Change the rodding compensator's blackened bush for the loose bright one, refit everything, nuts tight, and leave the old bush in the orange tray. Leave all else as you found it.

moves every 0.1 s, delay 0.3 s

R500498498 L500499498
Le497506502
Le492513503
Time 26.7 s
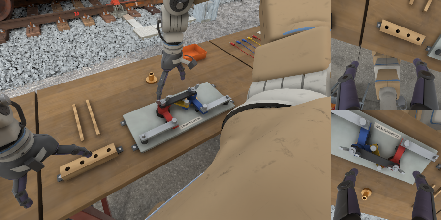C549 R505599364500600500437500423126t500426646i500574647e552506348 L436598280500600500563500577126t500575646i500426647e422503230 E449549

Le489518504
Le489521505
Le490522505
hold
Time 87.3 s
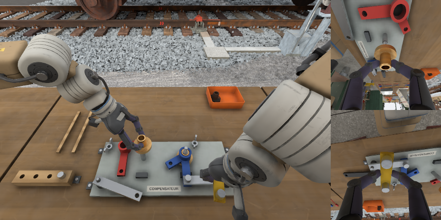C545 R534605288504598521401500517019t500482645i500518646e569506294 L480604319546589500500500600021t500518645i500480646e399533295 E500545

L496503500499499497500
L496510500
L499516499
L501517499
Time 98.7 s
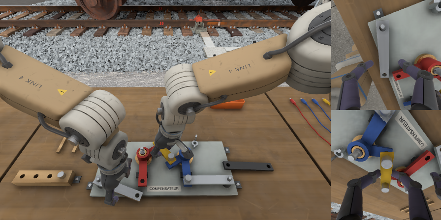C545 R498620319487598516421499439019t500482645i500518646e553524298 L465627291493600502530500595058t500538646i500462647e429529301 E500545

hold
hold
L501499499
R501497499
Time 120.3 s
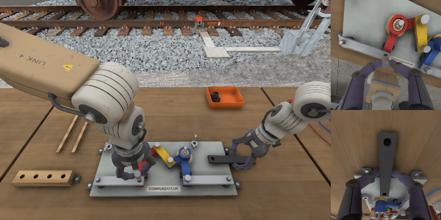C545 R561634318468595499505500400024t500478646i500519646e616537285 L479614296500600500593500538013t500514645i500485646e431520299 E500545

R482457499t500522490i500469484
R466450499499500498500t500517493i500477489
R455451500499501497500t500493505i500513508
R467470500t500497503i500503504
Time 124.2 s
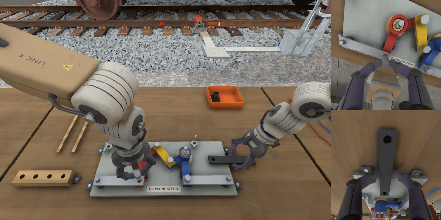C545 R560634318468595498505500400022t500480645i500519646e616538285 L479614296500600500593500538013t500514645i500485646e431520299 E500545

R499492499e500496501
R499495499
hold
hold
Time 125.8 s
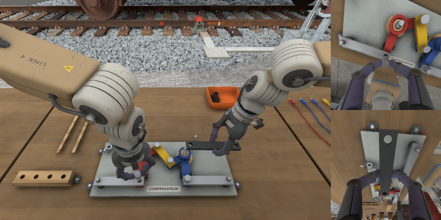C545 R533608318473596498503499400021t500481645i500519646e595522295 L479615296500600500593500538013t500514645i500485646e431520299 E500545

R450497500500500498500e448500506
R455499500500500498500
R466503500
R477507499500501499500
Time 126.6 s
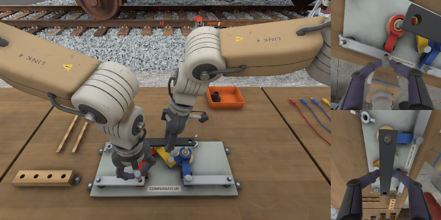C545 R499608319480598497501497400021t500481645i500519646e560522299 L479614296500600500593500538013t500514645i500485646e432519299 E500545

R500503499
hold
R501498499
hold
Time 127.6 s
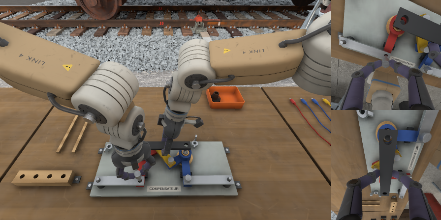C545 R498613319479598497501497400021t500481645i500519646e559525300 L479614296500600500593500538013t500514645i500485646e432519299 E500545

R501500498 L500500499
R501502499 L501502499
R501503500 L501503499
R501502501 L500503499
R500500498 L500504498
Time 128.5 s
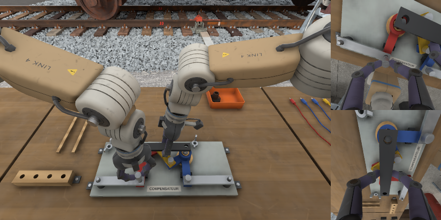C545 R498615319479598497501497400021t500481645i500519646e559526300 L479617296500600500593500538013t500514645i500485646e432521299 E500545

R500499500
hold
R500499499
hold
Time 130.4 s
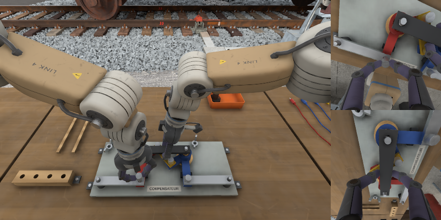C545 R498620319479598497501497400021t500481645i500519646e559530300 L479619297500600500593500538013t500514645i500485646e433523300 E500545

L501505498
L500502498
L500500499
hold
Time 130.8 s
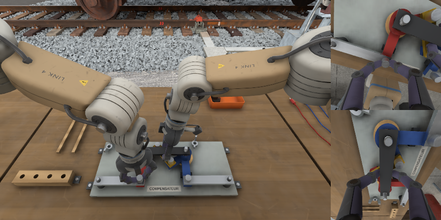C545 R498621319479598497501497400021t500481645i500519646e559531301 L479623297500600500593500538013t500514645i500485646e434526301 E500545

hold
R501500499t500516494i500474489 Lt500483493i500525489
R501499499t500506498i500491497 L500498499t500494498i500509497
Rt500499500i500501500 Lt500501500i500499500
R501497499500501500500t500497500i500503500 L499497500t500503500i500497500
R504490500500506500500t500495500i500504500 L493494505500503500500t500505500i500495500
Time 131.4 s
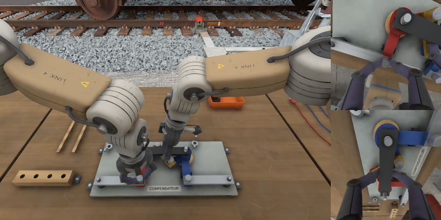C545 R498621319479598497501497400023t500480645i500520646e559531301 L479623297500600500593500538014t500515646i500485646e434526301 E500545

R509481502500514499500t500490500i500509500 L486492513500508500500t500513500i500487500
R515466506500525497500i500510500 L474494525500514500500t500512500i500489500
R521456508499535495500t500495501i500507500 L463497535500519500500t500508500
R523462510498540495500i500502500 L456498542500522500500i500497500
R523477510498541495500e503483496 L455499542500524500500
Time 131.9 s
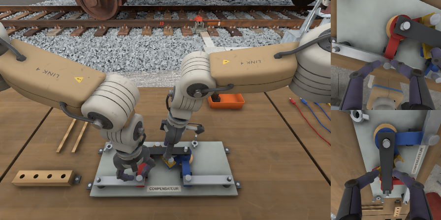C545 R501616320480598500487497401037t500473645i500526647e563527300 L475621301500600500595500531031t500524646i500476646e427524300 E500545

R525489510497542495500e499485496 L455499543501524500500
R525496510497542495500e497490497 L459499540501522500500
R526505511496542496500e498501500 L468502531501517500500
R525515511496542497500e498508502 L480505519501512500500
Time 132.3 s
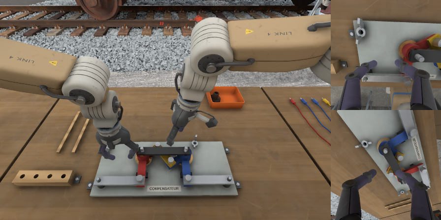C545 R510604325489599507435498424044t500470646i500531647e566519299 L457621318500600499600500499041t500529646i500471646e414522298 E500545

R526531511495542498500e498519505 L491504509
R523541511496538499500
R520539508497530499500
R514528505498521499500 L501499498
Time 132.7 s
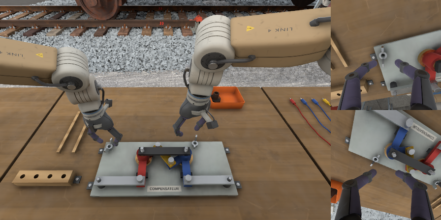C545 R520606330497600505405499468044t500470646i500530647e566519299 L446622329501600500598499479041t500529646i500471646e411523298 E500545

R507513502499511500500
hold
hold
hold
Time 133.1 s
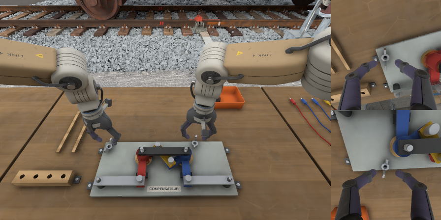C546 R528622333500600500401500512044t500470646i500530647e566530301 L445623330501600500597500477041t500529646i500471646e411523297 E500545

R500507498500502500500 L500507499
R500516498500505500500 L500516499500500501500
R499521498501507500500 L500520499e503521505
R499519499501507500500 L500518498e501522504
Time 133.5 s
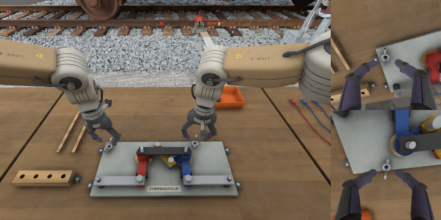C545 R528623334500600500401500516044t500470646i500530647e566532301 L445623330501600500597500478041t500529646i500471646e411524298 E500545

R500512498 L500511498e499515502
L500503499
hold
hold
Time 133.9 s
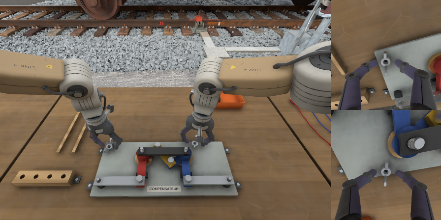C546 R528631334500600500403500524044t500470646i500530647e565537302 L445631330500600500597500478041t500529646i500471646e411530299 E500545

hold
Rt500499500
Rt500512500i500488500 Lt500489500i500511500
hold
Rt500513500i500488500 Lt500489500i500511500
Ri500493500 Lt500498500i500503500
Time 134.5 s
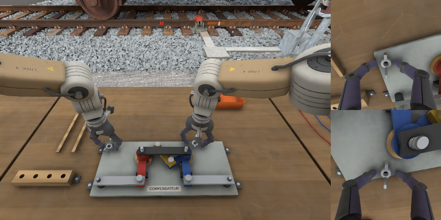C545 R528631334500600500403500525044t500470646i500530646e565537302 L445631330500600500597500477041t500529646i500471646e411531299 E500545

Ri500498500 Lt500491497i500513495
Rt500509496i500487495 Lt500483492i500525488
Rt500517492i500475489 Lt500477489i500532483
Rt500523489i500467483 Li500531484
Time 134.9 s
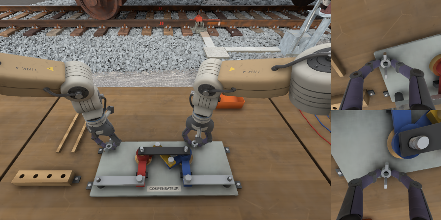C545 R528631334500600500403500525021t500482647i500520647e565537302 L445631330500600500597500477022t500519646i500481647e411531299 E500545

R500495498t500522489 L501494498i500531484
R501489498t500522489i500467482 L501487498t500481492i500528487
R499477496500501500500 L505475497t500488495i500519492
R495464491 L512461495500501500500t500492497i500514495
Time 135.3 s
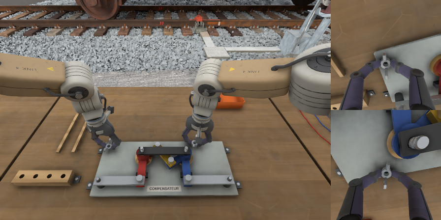C545 R528631334500600500403500525018t500484646i500518646e565537302 L445631330500600500597500477017t500517645i500483645e411531299 E500545

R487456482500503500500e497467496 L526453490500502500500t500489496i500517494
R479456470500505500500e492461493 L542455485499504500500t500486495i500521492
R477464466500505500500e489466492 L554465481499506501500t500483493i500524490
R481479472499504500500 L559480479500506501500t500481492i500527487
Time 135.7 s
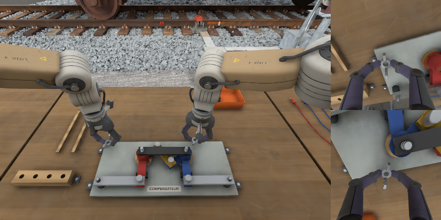C546 R526620331500600501403500526017t500484645i500518646e566528301 L448619329500600501597500477018t500518645i500483645e412521297 E500545

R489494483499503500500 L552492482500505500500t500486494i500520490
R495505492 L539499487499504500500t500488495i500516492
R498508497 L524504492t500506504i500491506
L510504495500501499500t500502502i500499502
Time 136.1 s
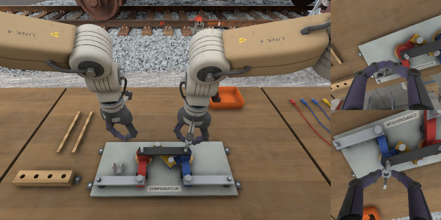C545 R518609321500600501405500532017t500484645i500518646e563519299 L468608323499600500595501470000t500508642i500496641e425516298 E500545

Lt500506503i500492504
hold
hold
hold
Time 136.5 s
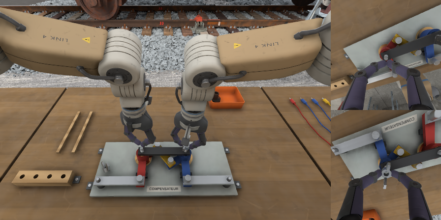C545 R516612319500600500406500533017t500484645i500518646e562521299 L479609319499600500594500466000t500510644i500493644e434518298 E500545

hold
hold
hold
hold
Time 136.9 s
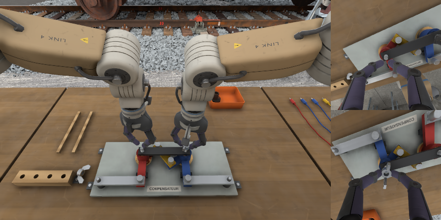C545 R516612319500600500406500533017t500484645i500518646e562521299 L479609319500600500594500466009t500513646i500488646e433518298 E500545

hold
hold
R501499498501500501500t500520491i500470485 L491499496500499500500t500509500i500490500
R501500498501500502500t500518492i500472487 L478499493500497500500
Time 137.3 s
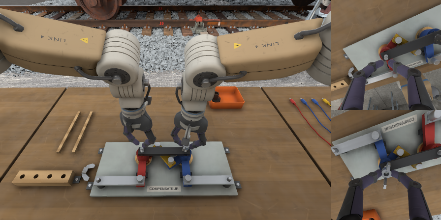C545 R516612319500600500406500533017t500484645i500518646e562521299 L479609319500600500594500466009t500513646i500488646e433518298 E500545

R501503499t500517493i500474488 L459498490500495500500i500492500
R500506499t500516493 L445499487500493500500
R499508499i500475489 L437504485500492500500
R500507499t500516494i500476490 L433511484500492500500
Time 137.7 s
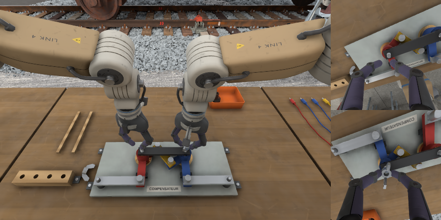C545 R516612319498600501406498533017t500484645i500518646e564522299 L472609317500600500595500469024t500521646i500480646e424517298 E500545

R500504499t500515494i500477490 L435524484500492500500
L439535485500492500500
L454533488500494501500
L469524492500496501500e481515491
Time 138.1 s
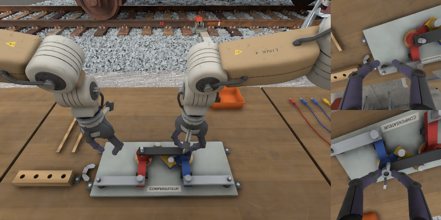C545 R517616319498600501406498533017t500483646i500518646e564524300 L446613312501600500598499480027t500522646i500478646e398521292 E500545

L486511496500498501500
L495503498
hold
hold
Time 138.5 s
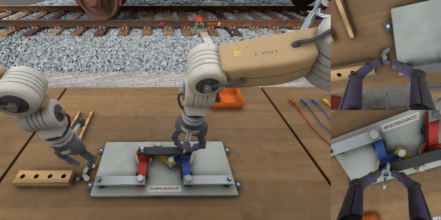C545 R517616319499600501406498533018t500483646i500517646e564524300 L429626308500600500599500488027t500522646i500478646e388527288 E500545

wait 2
L502498499
hold
L502498499
hold
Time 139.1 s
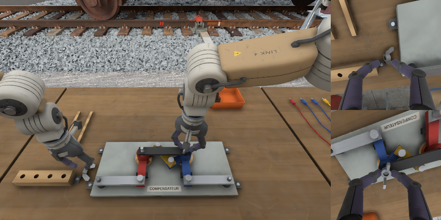C545 R517616319499600501406498533018t500483646i500517646e564524300 L428626308500600500599500488027t500522646i500478646e388528288 E500545

hold
hold
Rt500508497i500489496 L501504499497501500500
R501498499t500501500i500499500 L501509500494501501500
Rt500498500i500502500 L502512500493502501500
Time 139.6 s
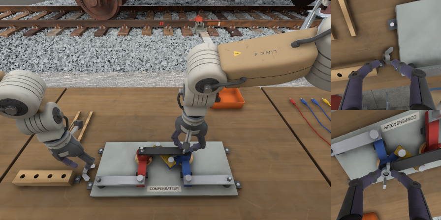C545 R517616319498600501406498533018t500483646i500517646e564524300 L429626308500600500599500488027t500522646i500478646e388527288 E500545

R501496498t500496500i500504500 L502513500492503501500
R501491498t500491500i500509500 L502512499493502501500
R501485499t500490499 L502509499494501501500
R501478499t500494500i500505500 L501505499496501501500
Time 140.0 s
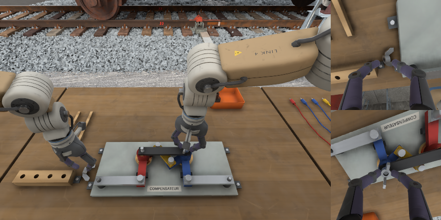C545 R517615319498600501406498533022t500481646i500519647e564524300 L429630308499600491599500486027t500522646i500478646e392531291 E500545

R502475498i500502500 L501502499498501501500
R501482498 L501500499
hold
hold
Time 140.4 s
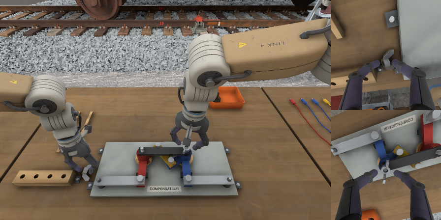C545 R517609319498600501406498533038t500472646i500527647e565519299 L429634308497599483599500484027t500522646i500478646e396533294 E500545

hold
hold
Lt500495500i500504500
hold
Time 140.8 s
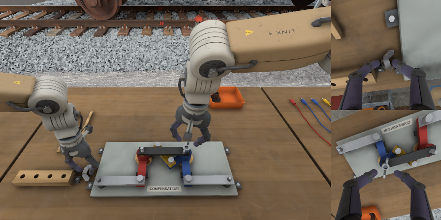C545 R517606319498600501406498533038t500472646i500527646e565518298 L429634308497599483599500483027t500522646i500478646e396533294 E500545

Li500504500
Lt500495500i500504500
Li500504500
Lt500496500i500504500
Lt500495500i500499500
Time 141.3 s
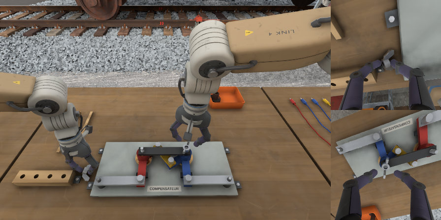C545 R517606319498600501406498533038t500472646i500527646e565518298 L429634308497599483599500483019t500517646i500482646e396533294 E500545

Lt500497499i500506498
Lt500493497i500513495
Lt500491495i500518492
Lt500491496i500515494
